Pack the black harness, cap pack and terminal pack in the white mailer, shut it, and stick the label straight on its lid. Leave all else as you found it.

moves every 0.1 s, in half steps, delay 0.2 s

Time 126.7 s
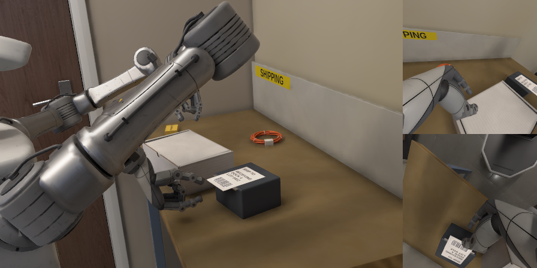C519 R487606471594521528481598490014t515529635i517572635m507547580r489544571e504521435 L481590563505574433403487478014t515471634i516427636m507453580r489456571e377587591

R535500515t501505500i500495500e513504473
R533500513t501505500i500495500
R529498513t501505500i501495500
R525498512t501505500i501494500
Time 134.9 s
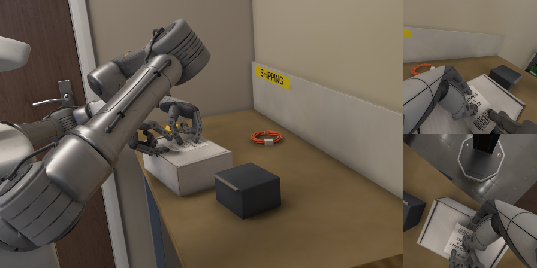C519 R466598531586546523459588477007t516535634i516568636m507549582r489543571e484529468 L481600540506575434401497488014t515472634i516429635m506453581r489456571e376597589

R485500487m500499499
R483498486i499502500m500499499
R481496486i499501500m500499499
R479496486m500499499 Li497488502
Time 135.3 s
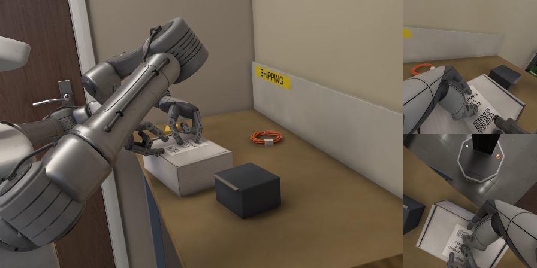C519 R462598529586546523459588477007t516535634i516569637m507548581r489543571e483528468 L481600540506575434401497488015t515472634i516427635m506453581r489456571e376597589

R477494486i500497499
R479492486i501496499
R487494491 Li497493501
Ri500499500
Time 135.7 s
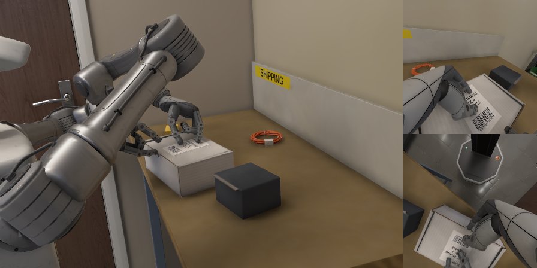C519 R458597526586546523459588477006t516535634i516568636m507548581r489543571e482527469 L481600540506575434401497488017t515472634i516423636m506453580r489456571e376597589

Li497494500
Li497495500
Li497495500
Li497496500
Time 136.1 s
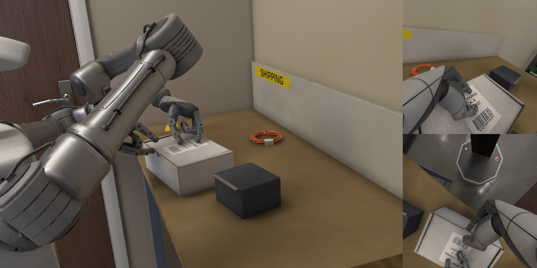C519 R457597526586546523459588477005t516535634i517566636m507547580r489543571e481526469 L481600540506575434401498487017t515472634i516424636m506453580r489456571e376597589

R494500495502496502500 L500500498i497497500
R485500490504492504500 L500486498
R477500486505488509500 L491474493500498500500i498498500
R471500485505486509500 L475468484500498496500i500503500
R471506489505486511500 L464480476503496494500i501505499
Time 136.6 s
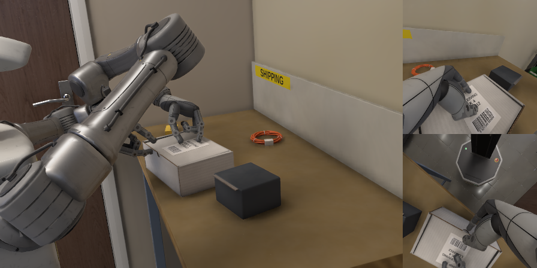C519 R454597525583548528457587477005t516535634i517566636m507547580r489543571e482526468 L481598540506575434401497487018t515472634i515421636m506453580r489456571e376595590

R475514494505486511500 L462500476503496494500i501505499
R482524500505484511500 L473516483500496496500
R487534509505484511500 L487522491
R493542513505486509500 L496524496
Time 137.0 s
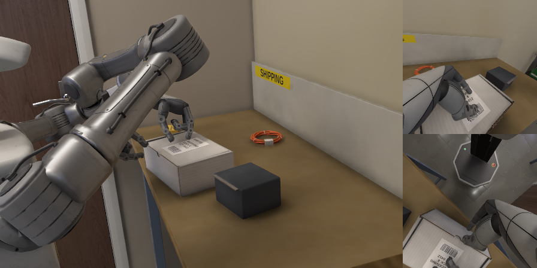C519 R449599524577552538454585476005t516535634i517566636m507547580r489543571e484527467 L474596536511576436401501485016t515472634i516426635m506453580r489456571e371594591

R494548516505488509500 L500522498
R494546516505488509500 L500516498
R494540516503488508500e513530507
R499530512503492506500 Lt500500501
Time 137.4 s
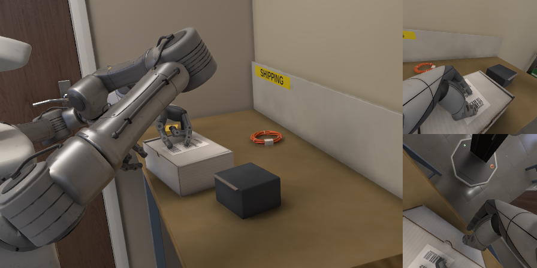C519 R447609528569555547451583474005t516535634i517566636m507547580r489543571e487533468 L473600536511575435401501484015t515472634i516426635m506453580r489456571e368597590

Li500502500
R500502498 L500508496
hold
hold
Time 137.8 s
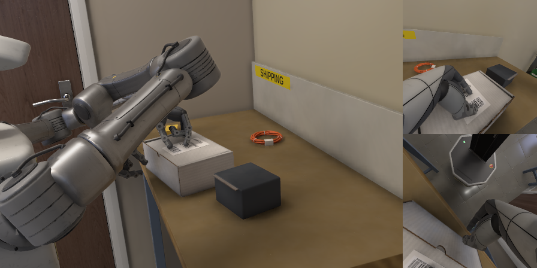C519 R446614531565557551449582473005t516535634i517566636m507547580r489543571e489537469 L473600536511575435401501484014t515471634i516427635m506453580r489456571e367597590

hold
hold
R502498498 Li499501500
Lt499502501
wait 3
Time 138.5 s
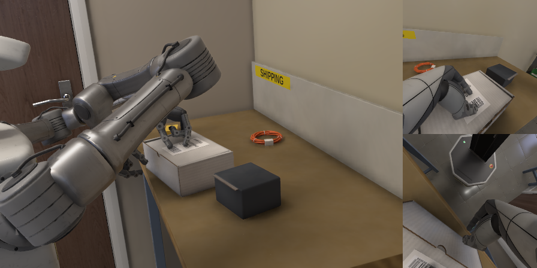C519 R446614531565557551449582473005t516535634i517566636m507547580r489543571e489537469 L473600536511575435401501484014t515471634i516428636m506453580r489456571e368597590

L500486496t499503501
R502498498 L500464500t499507500i500496499
R512498503 L497440514t499509500i500492500
R521498508 L493432529t499509499i500489500
R529498513 L487434551
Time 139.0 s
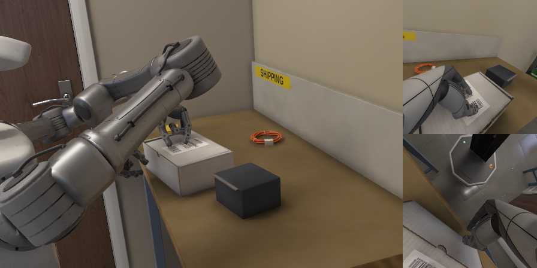C519 R447614531565557551449582473005t516535634i517566636m507547580r489543571e490537468 L473596537511575435401501484019t514475635i516426635m506453580r489456571e369594591

R531498515 L485440569
R529500515 L482442579
R529500513 L483446575
R531498513 L486456559
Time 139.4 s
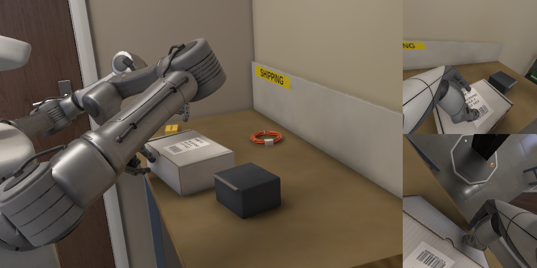C519 R452614534565557551449582473004t516536634i517566636m507547580r489543571e492538467 L471584547511575435401501484031t513482634i516417635m506453580r489456571e367589592

R531498513 L492466541
R529500513 L494482522
R525500510t500498501 L497494506
hold
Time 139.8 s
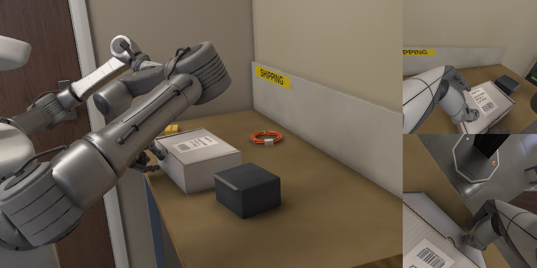C519 R459614537565557551449582473004t516536634i517566636m507547580r489543571e494540465 L468575561511575435401501484031t513482634i516416635m506453580r489456571e366585592

hold
R500498498
hold
R496498496t500498500i500501500
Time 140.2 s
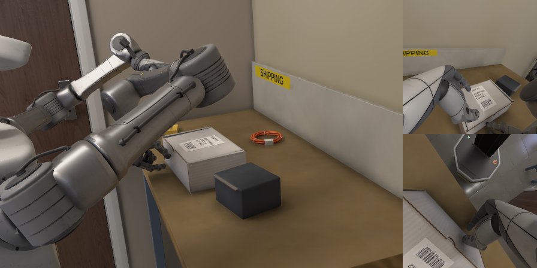C519 R462614539565557551449582473005t516535635i517566636m507547580r489543571e496541465 L468574562511575435401501484031t513482634i516416635m506453580r489456571e366584592

R477492486t499494500i500504500
R459486472t499492500i500508500
R456476452t498491500i499510500
R466468432t498490500i499511500
R486458418t499490499i500511500
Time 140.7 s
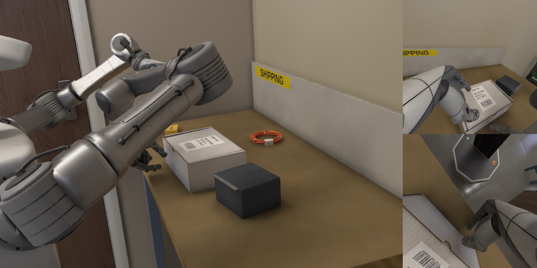C519 R458613536565557551449582473012t515530635i517569636m507547580r489543571e494539465 L468574562511575435401501484031t513482634i516416635m506453580r489456571e366584592

R499454411
R505452410i500504500 L500498496
R507454410t500499500
R505462424
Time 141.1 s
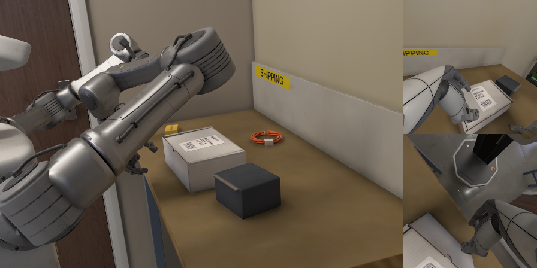C519 R454605521565556551450582473030t513519634i517583636m507547580r489543571e497532458 L468574562511575435401501484031t513482634i516416635m506453580r489456571e366584592

R504472442e510476459
R501482468
R501492486
R500498496498500500500
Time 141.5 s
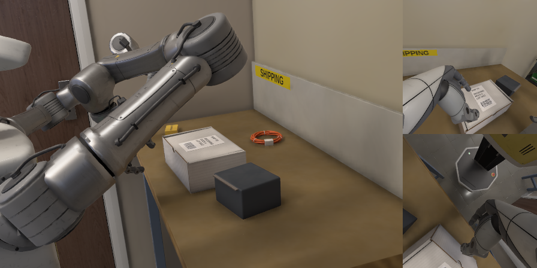C519 R454597506565556551449582473031t513518634i516584636m507547580r489543571e501525446 L468574561511575435401501484031t513482634i516416635m506453580r489456571e366584592

hold
hold
hold
hold
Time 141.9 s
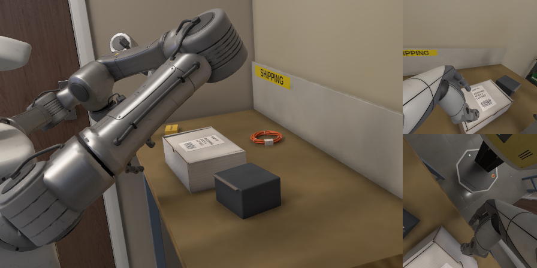C519 R455596504565557551449582473031t513518634i516584636m507547580r489543571e501524445 L468574562511575435401501484031t513482634i516416635m506453580r489456571e366584592

hold
R498500498
hold
R498498496
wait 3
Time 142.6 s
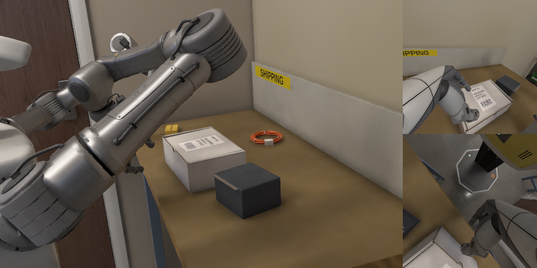C519 R454596504565557551449582473031t513518634i516584636m507547580r489543571e500524445 L468574562511575435401501484031t513482634i516416635m506453580r489456571e366584592

hold
hold
hold
hold
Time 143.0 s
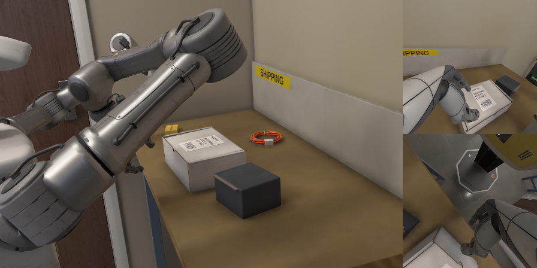C519 R454596504565557551449582472031t513518634i516584636m507547580r489543571e500524445 L468574562511575435401501484031t513482634i516416635m506453580r489456571e366584592

hold
hold
hold
hold
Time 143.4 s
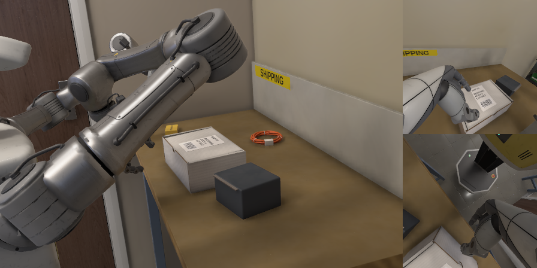C519 R454596504565557551449582473031t513518634i516584636m507547580r489543571e500524445 L468574562511575435401501484031t513482634i516416635m506453580r489456571e366584592

done
